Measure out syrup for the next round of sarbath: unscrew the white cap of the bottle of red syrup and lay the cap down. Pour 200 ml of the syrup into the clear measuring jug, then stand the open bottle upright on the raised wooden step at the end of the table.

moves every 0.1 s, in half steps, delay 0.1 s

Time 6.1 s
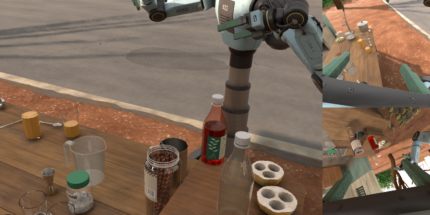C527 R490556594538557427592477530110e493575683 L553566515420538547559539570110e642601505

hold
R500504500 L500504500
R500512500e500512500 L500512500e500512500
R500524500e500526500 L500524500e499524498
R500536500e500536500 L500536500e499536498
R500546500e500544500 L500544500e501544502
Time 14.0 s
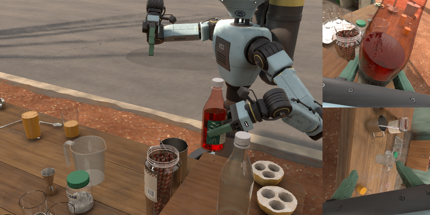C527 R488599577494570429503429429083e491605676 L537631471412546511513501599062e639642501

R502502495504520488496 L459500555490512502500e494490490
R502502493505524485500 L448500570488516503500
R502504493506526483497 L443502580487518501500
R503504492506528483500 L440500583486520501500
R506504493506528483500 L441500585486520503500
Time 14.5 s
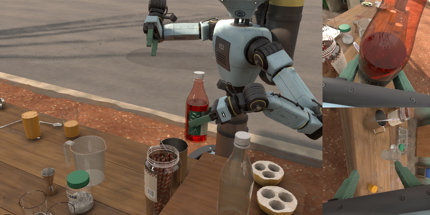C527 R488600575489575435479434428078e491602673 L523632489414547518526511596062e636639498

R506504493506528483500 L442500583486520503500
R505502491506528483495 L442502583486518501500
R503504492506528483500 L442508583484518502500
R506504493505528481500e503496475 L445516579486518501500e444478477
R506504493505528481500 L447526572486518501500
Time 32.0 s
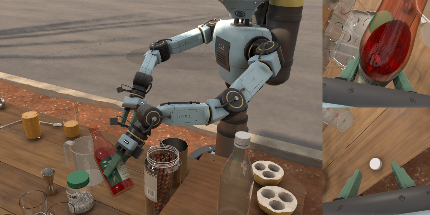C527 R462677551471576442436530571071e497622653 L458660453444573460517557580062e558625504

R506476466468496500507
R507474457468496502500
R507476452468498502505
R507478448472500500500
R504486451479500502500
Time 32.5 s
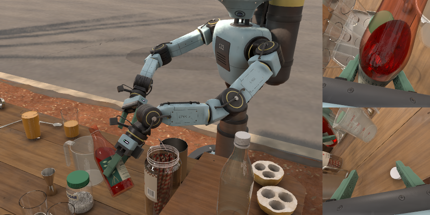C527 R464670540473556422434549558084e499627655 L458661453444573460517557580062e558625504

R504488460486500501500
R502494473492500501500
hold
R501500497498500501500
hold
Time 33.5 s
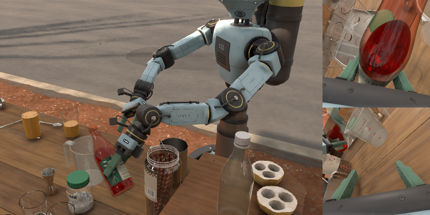C527 R464669532472548417434553553084e502630648 L458660453446573458519559579062e558625504

L501484504481500484500
L501482504477500481500
L500482506477500481500
L500480506477500481500
L500480504478500483500
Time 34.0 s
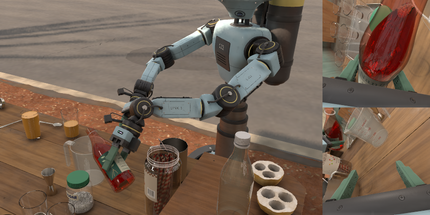C527 R464669532472548417434553553084e502630648 L458657454458571444529569566062e554623507

L500480504481500484500
L501476502482500486500
L501474502483502485500
L503474501484500487500
L502474499485500489500
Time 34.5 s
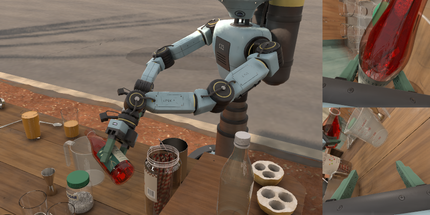C527 R464669532472548417434553553084e502630648 L458652454468566432540575553062e550620510

L503478501487500490500
L501478502488500492500
L499482503491500493500
L501486502493500494500
L500488500
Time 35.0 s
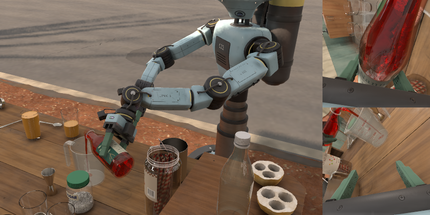C527 R464669532472548417434553553084e502630648 L458647454473560425546576545062e547618512

L500490500497500499500
L501490502497500497500
L500490504497500497500
L499490503497500499500
L501490502497500499500
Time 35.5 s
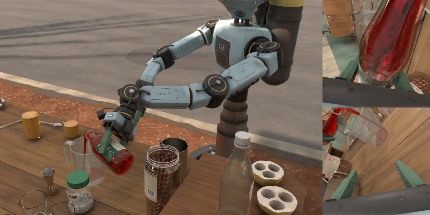C527 R464669532472548417434553553084e502630648 L458646454475559423549576543062e546617513

L502492499497500497500
L502492499
L501494502497500499500
L501496502498500501500
L501500502501500502500
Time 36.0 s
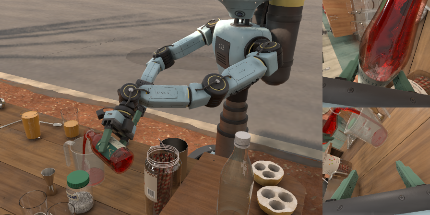C527 R464669532472548417434553553084e502630648 L459644454476557422550577541062e545616514

L500502500503500503500
L501502502503500503500
L501502502503500503500
L501502502503500503500
hold
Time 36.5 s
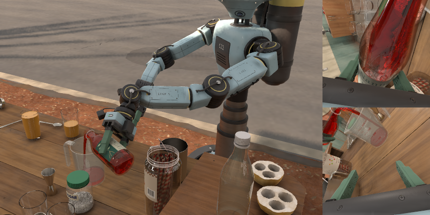C527 R464669532472548417434553553084e502630648 L459646454475559423548576543062e546617513

hold
hold
hold
hold
hold
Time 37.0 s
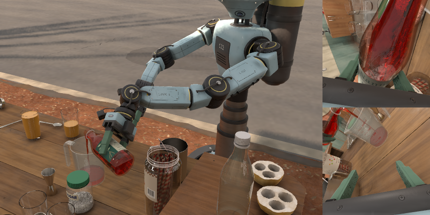C527 R464669532472548417434553553084e502630648 L459646454475559424548576543062e546617513

hold
hold
hold
hold
hold
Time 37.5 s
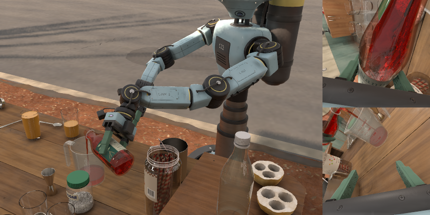C527 R464669532472548417434553553084e502630648 L459646454475559424548576543062e546617513

hold
hold
hold
hold
hold
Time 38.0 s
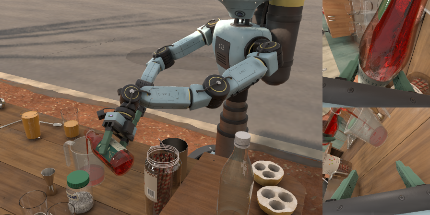C527 R464669532472548417434553553084e502630648 L459646454475559424548576543062e546617513

hold
hold
hold
hold
hold
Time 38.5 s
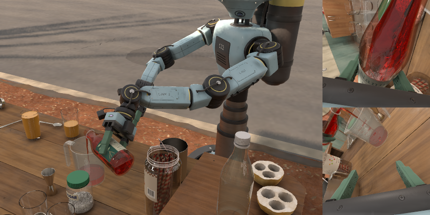C527 R464669532472548417434553553084e502630648 L459646454475559424548576543062e546617513

hold
hold
L500498500501500502500
L500500500503500503500
L500504500504500505500
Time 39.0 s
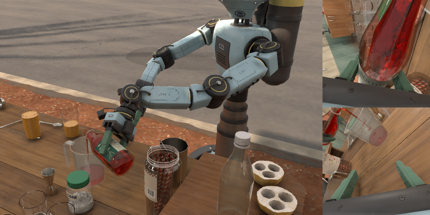C527 R464668532472548417434553553084e502630648 L459646454474559424548576544062e546617513

L501512502510500509500
L501518502513500512500e514506486
L501524502517500515500e515508483
L499526503519500516500e516512487
L497524503519500516500e513512490
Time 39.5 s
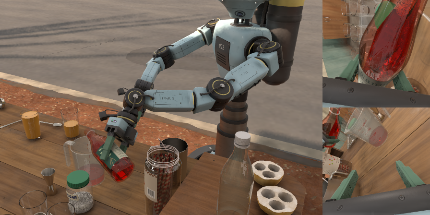C527 R464668532472548417434553553084e502629648 L458651454468565432540575553062e549619510

L499520503514500514500e511512489
L500514504510500509500
L500506504507500506500
R500498500 L499500503
hold
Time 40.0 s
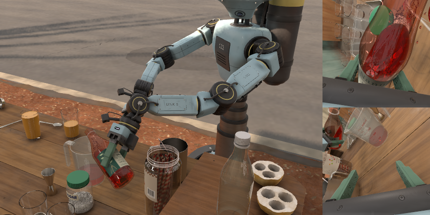C527 R464669532472548417434553553084e502630648 L458656455462570439533572561062e552621508

hold
hold
hold
hold
hold
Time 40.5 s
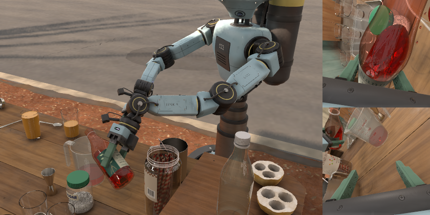C527 R464668532472548417434553553084e502629648 L458656455462570439533572561062e552621508

L503496503
hold
hold
hold
R502494506 L498498501503500503500
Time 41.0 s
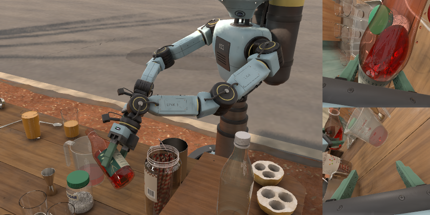C527 R464668532472548417434553553084e502629648 L458656455462570439533572561062e552622508

R504488511 L497500503507500506500
R506480521 L496504506511500511500
R510472531 L497508508517500515500
R513464538 L495506509523500521500
R516462541e487502550 L494500511526498522500
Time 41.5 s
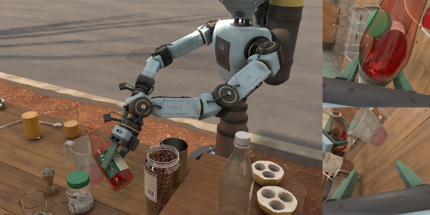C527 R466663537472548417434553553084e500630654 L457658456455572447526567569062e554623507

R513464540e490502547 L495482510525496525500
R512470536 L502462510523496525500
R509478524 L507440506523494525500
R508486514 L510424505525494525500
L513418506524496527500
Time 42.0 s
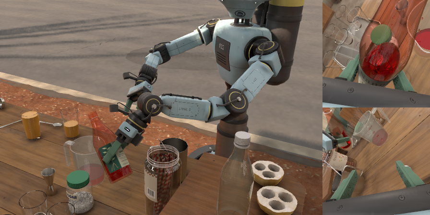C527 R469655546472548417434553553084e497629665 L457649458440571463509552585062e560625503

R501498502 L519416505524498527500e538496472
R500498500 L524416508524500527500e542494471
L532416509524502527500
L540418510523506525500
L553422509523508525500
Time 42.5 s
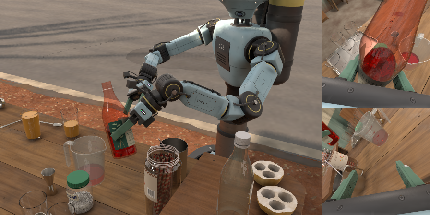C527 R469655546472548417434553553084e497629666 L464627460424561478498531595062e570625495

L567428506522508524500
L579438504521508520500
L588450500519506516500
L595462497517506515500
L598476494514504514500
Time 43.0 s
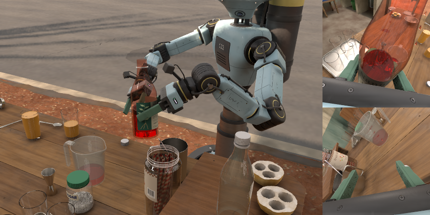C527 R469655546472548417434553553084e497629666 L485612461413548495500512599062e588626489

L600486493513502512500
L601496495512500508500
L601506495511500506500
L598518492509496505500
L594532487508492503500
